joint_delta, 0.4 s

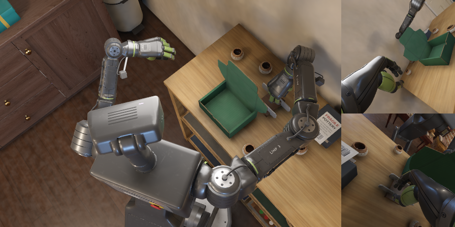R joints 73 34 -78 51 -81 105 47, 511 -296 68, 10 -6 -99, -86 50 -12, 16, tips 15 31 124, 24 62 125, 6 62 125, -10 40 66, -22 39 60. L joints 23 19 6 109 75 -85 -54, 488 157 192, 37 -40 -84, -23 83 -50, 16, tips 15 -31 124, 24 -62 125, 6 -62 125, -10 -40 66, -21 -39 60. Torso joints 451. Base. Camera -139 -292 1450, 30 26 -92, 37 -92 -14

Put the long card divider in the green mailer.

R479490495483492476483501t500500500i500500500m500500500r500500500l500500500 L499500500501500500501501t500500500i500500500m500500500r500500500l500500500 B500500500
